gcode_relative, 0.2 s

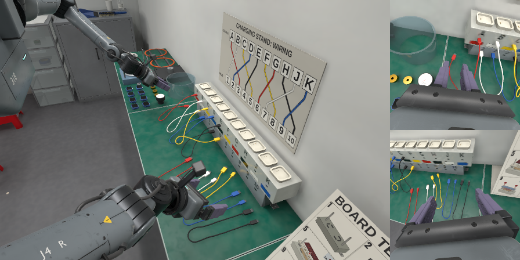R 459 -313 196, 72 27 -64, 35 -94 0, 94. L 534 408 143, 76 -2 -65, -2 -100 0, 30. Base. Camera 294 -663 713, 27 74 -61, 94 -34 1

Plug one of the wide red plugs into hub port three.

T2 G91 G1 X31.3 Y-0.5 Z-5.6 A0.0 B0.0 C0.4 S29.5
